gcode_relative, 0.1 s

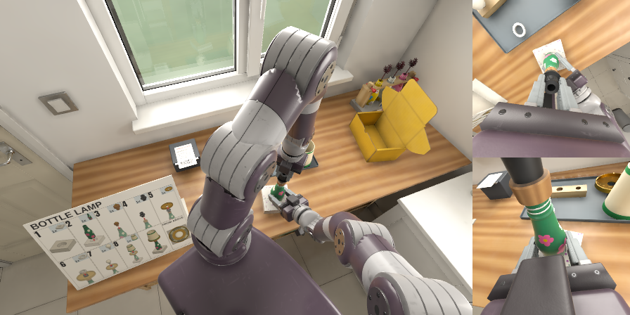R 362 246 71, 15 87 -47, 99 -17 0, 55. L 362 250 221, 0 0 -100, 38 -92 0, 27. Base. Head 50 56. Camera -12 56 901, 36 43 -83, 76 -64 0

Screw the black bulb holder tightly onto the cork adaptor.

T1 G91 G1 X0.0 Y0.0 Z0.0 A0.0 B0.0 C0.0 S42.7
T2 G91 G1 X0.0 Y0.0 Z0.0 A0.0 B0.0 C0.0 S19.0
